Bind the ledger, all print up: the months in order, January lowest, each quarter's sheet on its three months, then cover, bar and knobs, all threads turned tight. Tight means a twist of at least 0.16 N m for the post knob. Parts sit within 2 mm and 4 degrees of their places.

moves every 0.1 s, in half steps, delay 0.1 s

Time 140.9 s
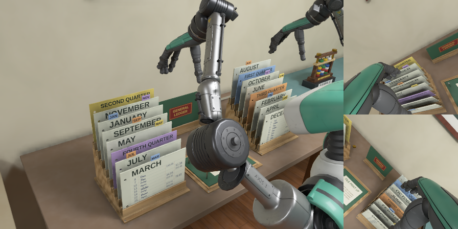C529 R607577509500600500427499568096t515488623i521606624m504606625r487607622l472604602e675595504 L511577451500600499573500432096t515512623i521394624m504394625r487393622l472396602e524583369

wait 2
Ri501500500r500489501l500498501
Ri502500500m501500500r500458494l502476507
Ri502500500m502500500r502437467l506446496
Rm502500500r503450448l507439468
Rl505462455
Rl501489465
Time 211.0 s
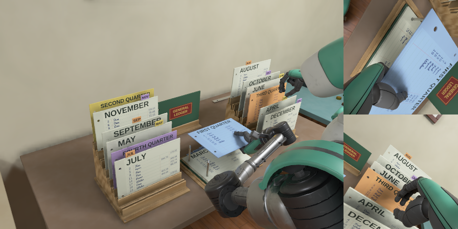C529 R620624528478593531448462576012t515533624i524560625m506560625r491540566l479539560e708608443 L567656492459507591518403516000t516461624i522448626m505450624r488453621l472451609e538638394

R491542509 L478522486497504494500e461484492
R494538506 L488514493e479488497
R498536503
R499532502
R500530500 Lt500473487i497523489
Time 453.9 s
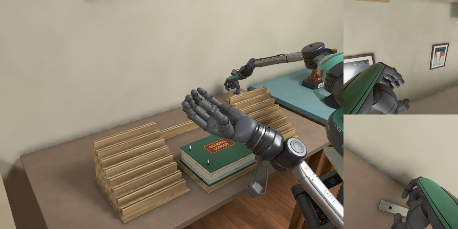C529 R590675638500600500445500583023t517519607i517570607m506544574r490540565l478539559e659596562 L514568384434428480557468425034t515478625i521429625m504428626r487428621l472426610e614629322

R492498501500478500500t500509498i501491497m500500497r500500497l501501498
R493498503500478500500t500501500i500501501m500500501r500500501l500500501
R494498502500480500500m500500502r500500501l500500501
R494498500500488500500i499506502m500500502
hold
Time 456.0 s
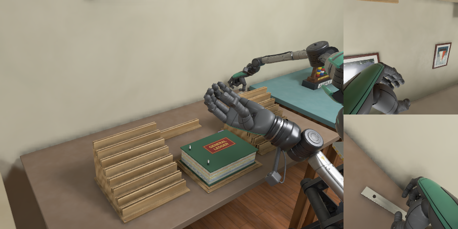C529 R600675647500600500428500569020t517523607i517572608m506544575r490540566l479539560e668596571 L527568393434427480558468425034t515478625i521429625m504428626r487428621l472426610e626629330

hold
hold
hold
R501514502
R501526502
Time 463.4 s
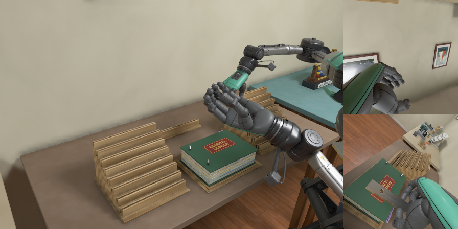C529 R565633512500600500424500435009t517530607i518563608m506544565r490543557l478541553e654593571 L526568392434428480558468425034t515478625i521429625m504428626r487428621l472426610e626629330

R470494390498464501500e398500472
R468492390498464501500e399500465
R470492390498462501500e397502453
R472496389501462502500e401502445
R470494392499464503500e406502437
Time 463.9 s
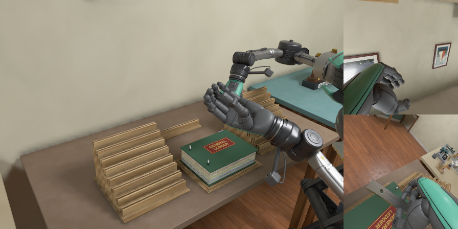C529 R557632483501600500449500414009t517530607i518563608m506544565r490543557l478541553e627593562 L526568392434428480558468425034t515478625i521429625m504428626r487428621l472426610e626629330

R473494399498468501500e416502433
R478496412498472501500e433502440
R487496447498482501500
hold
hold
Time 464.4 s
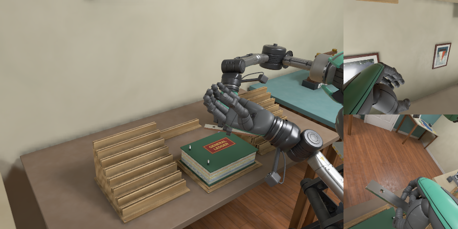C529 R550631460501600500474500403009t517530607i518563608m506544565r490543557l478541553e607594547 L526568392434428480558468425034t515478625i521429625m504428626r487428621l472426610e626629330

hold
R500500500
hold
B501502497
B504509489
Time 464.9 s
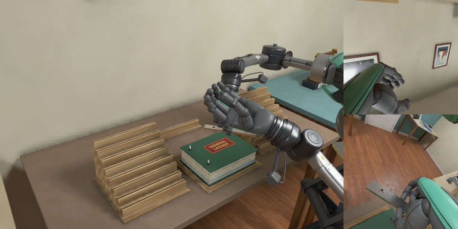C529 R550631460500600499474500403009t517530607i518563608m506544565r490543557l478541553e607594547 L526568392434428480558468425034t515478625i521429625m504428626r487428621l472426610e626629330

B509518478
B513528466
B518537455
B523546444
B527552436
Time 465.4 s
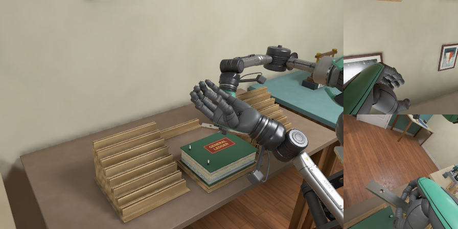C529 R548631461500600499467499406009t517530607i518563608m506544565r490543557l478541553e611594542 L519568395433427485552468421034t515478625i521429625m504428626r487428621l472426610e610629324

B529557429
B531560424
B533562421
B534563421
B533562423
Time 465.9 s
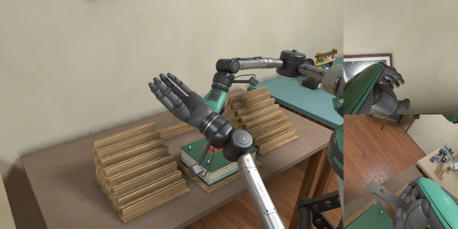C529 R537631463500600499443500418009t517530607i518563608m506544565r490543557l478541553e620594526 L491568408431427504529468410034t515478625i521429625m504428626r487428621l472426610e564629316

B531560426
B528555432
B525549439
B521542448
B516534458
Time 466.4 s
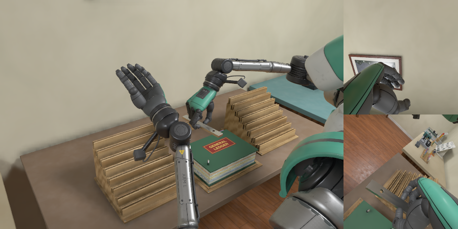C529 R527631468500600500424500435009t517530607i518563608m506544565r490543557l478541553e624594509 L469568426434428521505468405034t515478625i521429625m504428626r487428621l472426610e516629319

B512525470
R506496501502500501500 B507515482
hold
hold
hold
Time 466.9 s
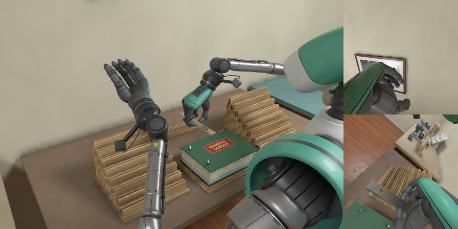C529 R524631471500600500418500443009t517530607i518563608m506544565r490543557l478541553e625594502 L462568435436428527496468405034t515478625i521429625m504428626r487428621l472426610e499629324

hold
R497500498
hold
hold
hold
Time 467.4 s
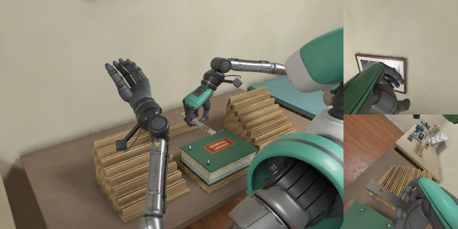C529 R525631471500600500418500443009t517530607i518563608m506544565r490543557l478541553e624594502 L462568435437428527496468405034t515478625i521429625m504428626r487428621l472426610e499629323

hold
hold
R501522498
R502546497
R502568497
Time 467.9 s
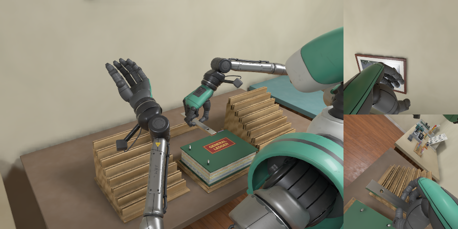C529 R525632471500600500418500443009t517530607i518563608m506544565r490543557l478541553e625594502 L463568435437428527496468405034t515478625i521429625m504428626r487428621l472426610e499629323

R502576497500502500500
R504582498
R504576498e504524498
R501562498e501516498
R501546498
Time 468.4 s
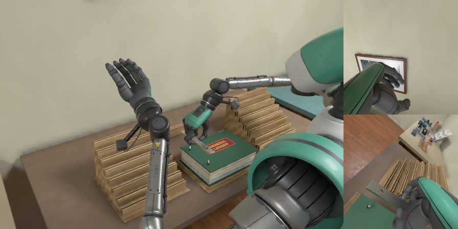C529 R525650471500600500418500443009t517530607i518563608m506544565r490543557l478541553e626602501 L463568435437428527496468405034t515478625i521429625m504428626r487428621l472426610e499629323

R501526498
hold
hold
hold
hold
hold
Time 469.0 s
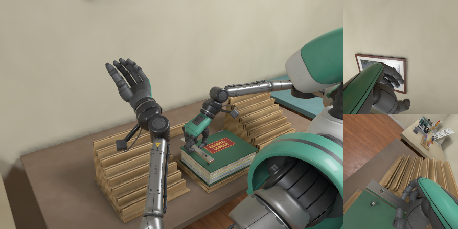C529 R525658471500600500418500443009t517530607i518563608m506544565r490543557l478541553e626604501 L463568435437428527496468405034t515478625i521429625m504428626r487428621l472426610e499629323

hold
R501496498
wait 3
R511510513501500498500
R519518523
R516522521499500497500
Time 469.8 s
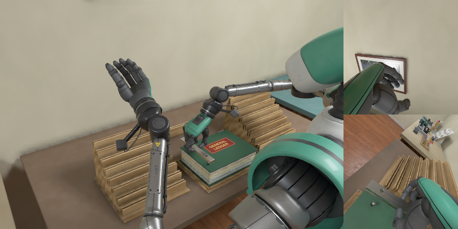C529 R526658471500600501418501443009t517530607i518563608m506544565r490543557l478541553e626604501 L462568435437428527496468405034t515478625i521429625m504428626r487428621l472426610e499629323

R507520508
R502520501
R500518500
R500512500
hold
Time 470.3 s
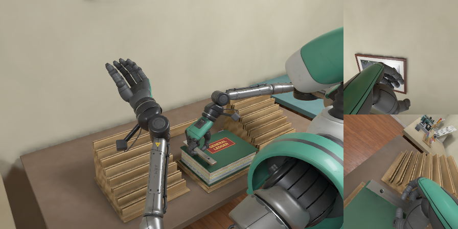C529 R528664474501600500418501443009t517530607i518563608m506544565r490543557l478541553e628606501 L462568435437428527496468405034t515478625i521429625m504428626r487428621l472426610e499629323

hold
hold
R501502498
R501504498
R501506498
R500504500
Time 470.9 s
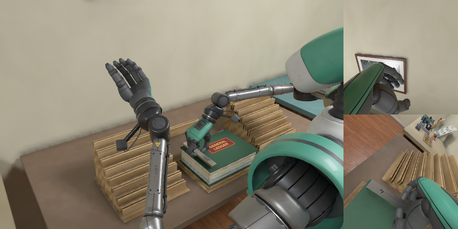C529 R528665474501600500418501443009t517530607i518563608m506544565r490543557l478541553e628606501 L463568435437428527496468405034t515478625i521429625m504428626r487428621l472426610e499629323

hold
R498500499502498501500
R499500497502500501500
R502500497500502500500
hold
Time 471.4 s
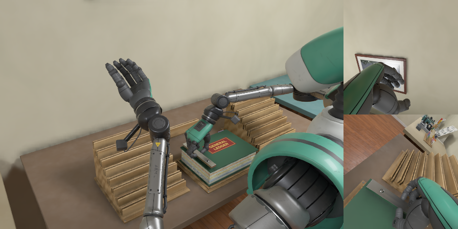C529 R528666474501600501418501443009t517530607i518563608m506544565r490543557l478541553e628607501 L463568435437428527496468405034t515478625i521429625m504428626r487428621l472426610e499629323

R503500499500498500500
R502500501
R501502503500500500500
R501504503
R500506500
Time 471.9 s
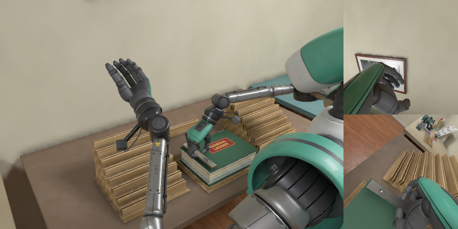C529 R528666474501600501418501443009t517530607i518563608m506544565r490543557l478541553e628607501 L463568435437428527496468405034t515478625i521429625m504428626r487428621l472426610e499629323

R498508499
R498506499
R500504500
hold
hold
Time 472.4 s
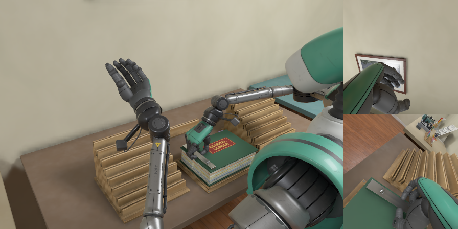C529 R528668474501600501418501443009t517530607i518563608m506544565r490543557l478541553e628608501 L463568435437428527496468405034t515478625i521429625m504428626r487428621l472426610e499629323

Rt500502499i501496498
Rt500501500i500499500
Rt500499500i500501500
R501500498t500499500
Rt500498500i500502500
Rt500497501i500503500
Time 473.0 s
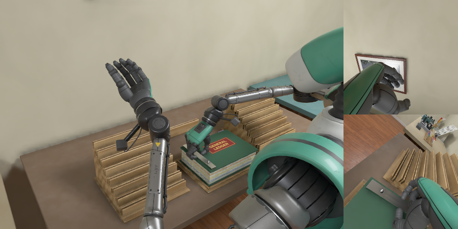C529 R528668474501600501418501443011t517529607i518564608m506544565r490543557l478541553e628608501 L463568435437428527496468405034t515478625i521429625m504428626r487428621l472426610e499629323

Rt499494500i499507500m500500501r500499501l500500501
Rt499493501i498509500m500499505r500498504l500499504
Rt499493501m500500506r500499504
Rt500498499i499505500m500500506l500500503
Ri500499500m500500504r500500502l500500502
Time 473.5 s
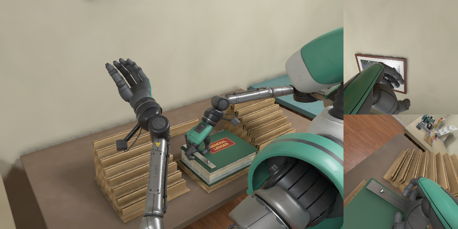C529 R528668474501600501418501443022t516522607i517573607m506544569r490541561l478540556e628608501 L463568435437428527496468405034t515478625i521429625m504428626r487428621l472426610e499629323

Rm500499503r500500502
Rt500501499r500500502l501500502
R500498500t500501500m500500501r500500502
R500496500r500500502l501500501
R500492500l500499501
R500488500r500499501
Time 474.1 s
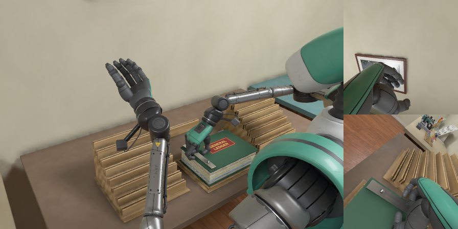C529 R528668474501600501418501443021t517522606i517572607m506543574r490541564l479540559e628608501 L463568435437428527496468405034t515478625i521429625m504428626r487428621l472426610e499629323

R500480500r500499501
R500468500500502500500
R500454500500508500500e507476504
R502446501500518500500e513470505
R503448499500536500500e518468505
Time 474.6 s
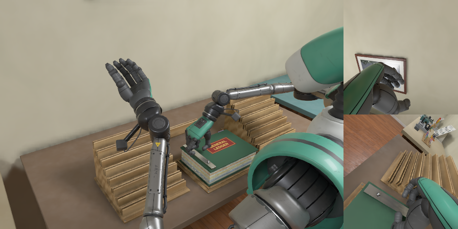C529 R528663474501600501417501444020t517522606i517572607m506543574r490540566l478539560e628605501 L463568435437428527496468405034t515478625i521429625m504428626r487428621l472426610e499629323

R504456498500552500500
R505460496502560501500
R505462496502562501500
R504462498500564500500
R504462498500564500500
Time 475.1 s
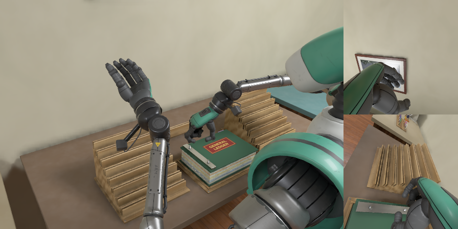C529 R529650473501600501401501485020t517522606i517572607m506543574r490540566l478539560e633598502 L463568435437428527496468405034t515478625i521429625m504428626r487428621l472426610e499629323

R502462497500562500500
R503462495500562500500
R505462496500562500500e469478498
R505462496501562498500e458474497
R504462498501562498500e450474495
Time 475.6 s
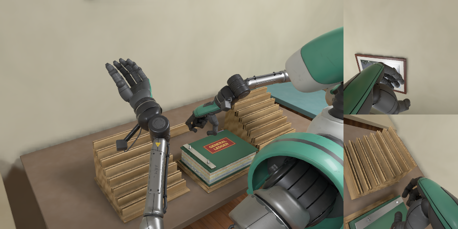C529 R530640472500600500408500540020t517522606i517572607m506543574r490540566l478539560e629594502 L463568435437428527496468405034t515478625i521429625m504428626r487428621l472426610e499629323

R503462495501562498500
R503464495501556498500
R502470497501548498500
R504484498501530498500
hold
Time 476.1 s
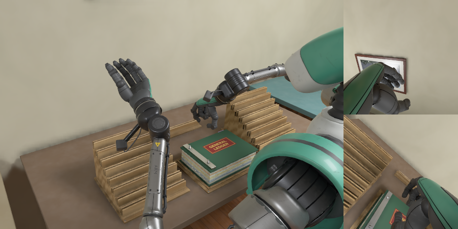C529 R531631472500600500439500580020t517522606i517572607m506543574r490540566l478539560e617589500 L462568435437428527496468405034t515478625i521429625m504428626r487428621l472426610e499629323

hold
R500500500
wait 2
Rt500500501i500501502m500500501
Rt501495509i500508511m499501512
Rt501483516i502520517m499510532
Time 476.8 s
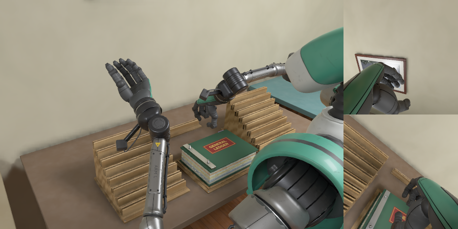C529 R531630471500600500444500583021t517522607i517572608m506543574r490540566l478539560e615588500 L463568435437428527496468405034t515478625i521429625m504428626r487428621l472426610e499629323

Rt501473515i503528513m499538546
Rt498472507i505523505m501559537
Rt499483501i503509500m501551517
Rt498493499i504504499
Rt499497500m501509499
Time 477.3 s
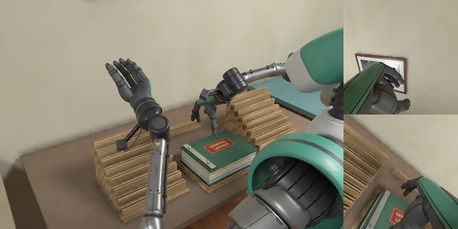C529 R531630471500600500443500582095t516490624i521604625m506597626r490540566l478539560e615588500 L463568435437428527496468405034t515478625i521429625m504428626r487428621l472426610e499629323

hold
Rm500501500
B500497502
B500488506
B499475512
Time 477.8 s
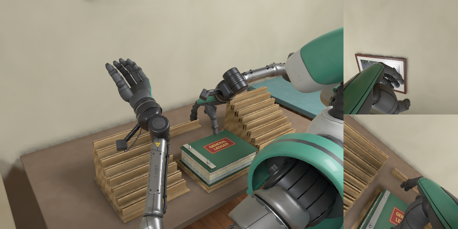C529 R531630471500600500443500582096t515488623i523606624m506606625r490540566l478539560e615588500 L462568435437428527496468405034t515478625i521429625m504428626r487428621l472426610e499629324

B499463518
B499454522
B499448525
B499444528
B499443529
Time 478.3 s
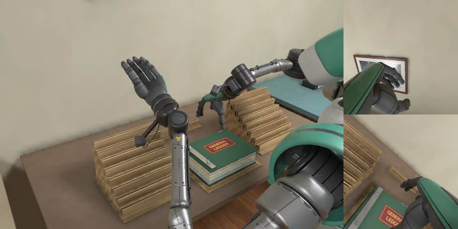C529 R539630481500600500438500579096t515488623i523606624m506606625r490540566l478539560e621588514 L473568440435428523502468405034t515478625i521429625m504428626r487428621l472426610e517629331

B499446527
B499451524
B499459520
B499470515
B499483508
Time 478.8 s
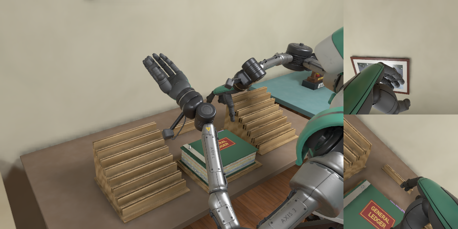C529 R549630494500600500431500573096t515488623i523606624m506606625r490540566l478539560e627588535 L487568447433427517511468406034t515478625i521429625m504428626r487428621l472426610e540629342

hold
hold
hold
hold
hold
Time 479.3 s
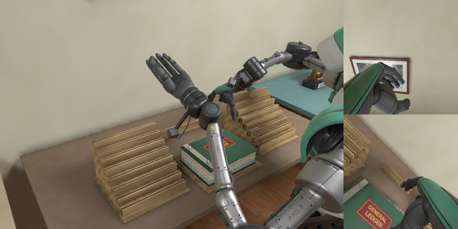C529 R550630495500600500430500572096t515488623i523606624m506606625r490540566l478539560e628588538 L488568448433428516512468406034t515478625i521429625m504428626r487428621l472426610e543629344

hold
hold
hold
hold
R511490525t500509502i500493502m500497500
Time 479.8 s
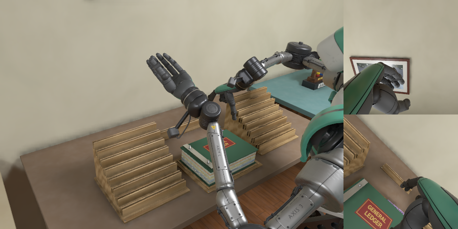C529 R550630495500600500430500572096t515488623i523606624m506606625r490540566l478539560e628588538 L488568448433428516512468406034t515478625i521429625m504428626r487428621l472426610e543629344

R523482550500502500500t500515502i500487502m500492500
R537486577t499517501i500485501m500488500
R544494591500504500500t499513500i500489500m500488500
R547500601500504500500t500511500i500491500m500488500e600506523
R548500602500504500500t500509500i500489500m500488500e599502515
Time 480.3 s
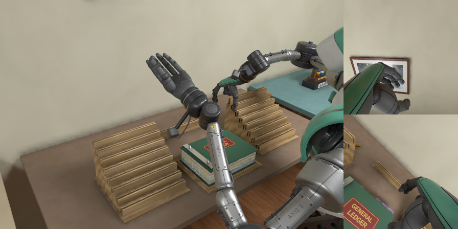C529 R556628509500600500431500573071t515506624i523590626m506594625r490540566l478539560e641589543 L488568448433428516512468406034t515478625i521429625m504428626r487428621l472426610e543629344

R548500602500504500500t500508500i500490500m500488500e597504508
R547498601500504500500t500505500i500501500m500499500e590508501
R547498601500504500500t501516498i500497499m500496499r500500498l501500498e583508496
R547500601500504500500t500501500m500496500r500500501l501500500e574506491
R548500602500504500500t501507499i500491499m500492499r500500499l501500499e567504488
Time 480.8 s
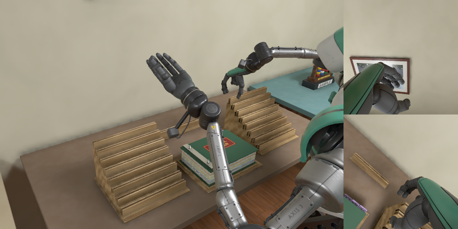C529 R568628535500600500434500575048t515519624i523581626m506583625r490540565l478539559e665591544 L488568448433428516512468406034t515478625i521429625m504428626r487428621l472426610e543629344

R547498603500504500500t500493500i500499500m500498500r500500501l500500501e563502487
R547498601500504500500t500495500
R547498601500504500500
R547498601503504500500
R547498601503506500500
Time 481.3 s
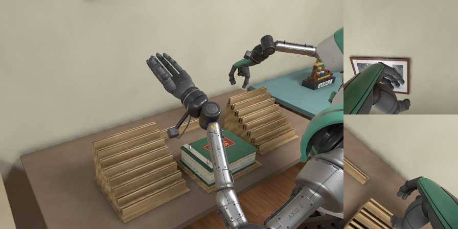C529 R579628559500600499436500577044t515518624i523577625m506577625r490540566l479539559e681592541 L488568448433428516512468406034t515478625i521429625m504428626r487428621l472426610e543629344

R547498601
R547498601500504500500
R547498601500504500500
R547498601500504500500
R547498601502504501500
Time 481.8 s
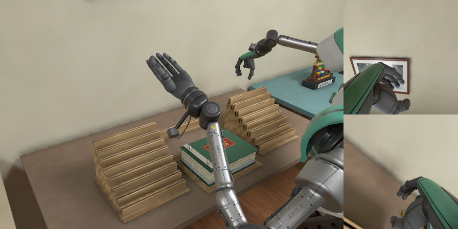C529 R593627588500600500439501579046t515517624i523577625m506578625r490540566l479539560e686592539 L488568448433428516512468406034t515478625i521429625m504428626r487428621l472426610e543629344

R547498601502504501500
R545500599502504501500
R545506597502504501500
R541528588501504498500
R536556576501504498500e474504510
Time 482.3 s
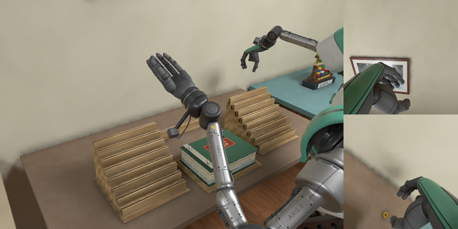C529 R605628614500600499442500581046t515517624i523577625m506578625r490540566l479539560e683593540 L488568448433428516512468406034t515478625i521429625m504428626r487428621l472426610e543629344

R522584549e486504504
R511598525e494510501
R503608505
R501612498
R500612497
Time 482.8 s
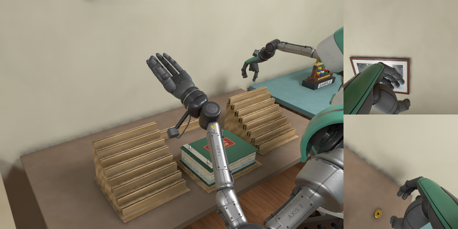C529 R610648625500600500443501582046t515517624i523577625m506578625r490540566l479539560e678595542 L488568448433428516512468406034t515478625i521429625m504428626r487428621l472426610e543629344

R500606497
R500590497
R501570498
R500538500
hold
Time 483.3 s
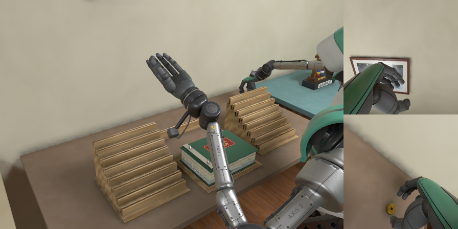C529 R610673625500600500443500582046t515517624i523577625m506578625r490540566l479539560e674601542 L488568448433428516512468406034t515478625i521429625m504428626r487428621l472426610e543629344

hold
hold
R498510499
R498522496
R500528497
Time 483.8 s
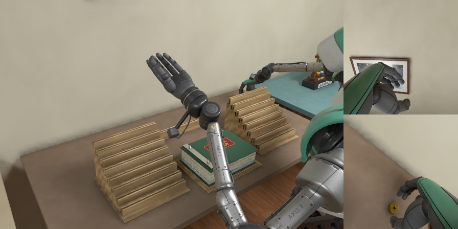C529 R610676625500600500443500582046t515517624i523577625m506578625r490540566l479539560e674602542 L488568448433428516512468406034t515478625i521429625m504428626r487428621l472426610e543629344

R501524498
R500520500
R500514500
R500508500
hold
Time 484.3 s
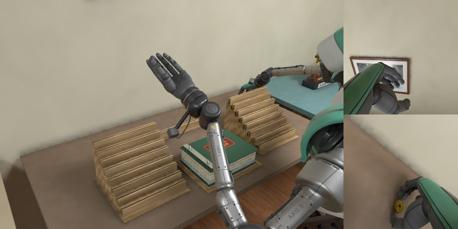C529 R610682625500600500443500582046t515517624i523577625m506578625r490540566l479539560e672604542 L488568448433428516512468406034t515478625i521429625m504428626r487428621l472426610e543629344

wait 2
R500502500
R500506500
hold
R501504498
Rm500500501
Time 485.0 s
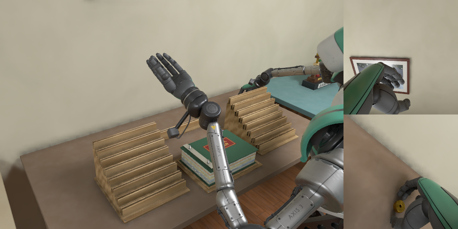C529 R610682625500600500443500582046t515517624i523577625m506577625r490540566l479539560e672605542 L488568448433428516512468406034t515478625i521429625m504428626r487428621l472426610e543629344

Ri501501501
Rt500503501i501498501m500498501
R502498501t500505500i500496500m500495500
R502496504i500494500
Rt500504500i500494500m500494500
Rt500503500i500495500m500495500
